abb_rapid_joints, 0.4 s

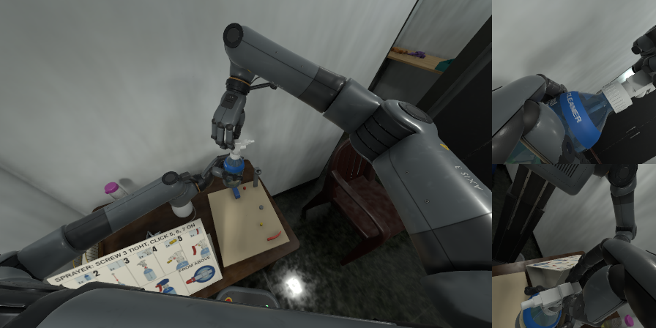R joints 89 23 -57 70 124 -103 -84, 498 85 478, -1 2 -100, -92 40 2, 15, tips 16 32 122, 25 62 124, 6 65 124, -14 60 121. L joints 4 59 -29 123 134 -3 6, 506 70 356, 11 -99 -3, -99 -11 0, 60, tips 9 -2 124, 26 -79 124, 6 -78 125, -16 -80 121. Torso joints 821. Base. Head 6 49. Camera 129 9 804, 66 7 -75, 10 -100 0
T_ROB_R: MoveAbsJ [88.8,22.7,-57.2,69.9,124.0,-102.5,-83.7], vmax, fine, tool0;
T_ROB_R: g_MoveTo 15.1;
T_ROB_R: Set_thumb [16.1,31.9,122.2];
T_ROB_R: Set_index [24.9,62.2,124.3];
T_ROB_R: Set_middle [5.6,64.9,124.1];
T_ROB_R: Set_ring [-13.7,59.8,121.0];
T_ROB_L: MoveAbsJ [4.1,58.8,-29.2,122.5,134.1,-3.3,5.8], vmax, fine, tool0;
T_ROB_L: g_MoveTo 59.9;
T_ROB_L: Set_thumb [9.1,-2.0,124.0];
T_ROB_L: Set_index [26.5,-78.8,124.3];
T_ROB_L: Set_middle [5.6,-78.0,124.7];
T_ROB_L: Set_ring [-15.6,-80.3,120.9];
Set_torso [821.5];
Set_base [0.0,0.0,0.0];
Set_head [5.7,48.6];

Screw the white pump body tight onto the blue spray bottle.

T_ROB_R: MoveAbsJ [84.6,38.9,-60.5,93.2,118.7,-74.4,-47.3], vmax, fine, tool0;
T_ROB_R: g_MoveTo 0.0;
T_ROB_R: Set_thumb [20.7,55.5,113.5];
T_ROB_R: Set_index [23.8,46.5,118.2];
T_ROB_R: Set_middle [5.6,57.4,121.1];
T_ROB_R: Set_ring [-13.9,59.4,121.0];
T_ROB_L: MoveAbsJ [3.3,57.9,-28.6,122.2,133.7,-4.0,5.4], vmax, fine, tool0;
T_ROB_L: g_MoveTo 44.8;
T_ROB_L: Set_thumb [13.1,-28.8,125.1];
T_ROB_L: Set_index [25.4,-60.5,121.7];
T_ROB_L: Set_middle [5.6,-68.3,121.9];
T_ROB_L: Set_ring [-15.7,-76.4,120.1];
Set_torso [824.9];
Set_head [5.8,48.6];
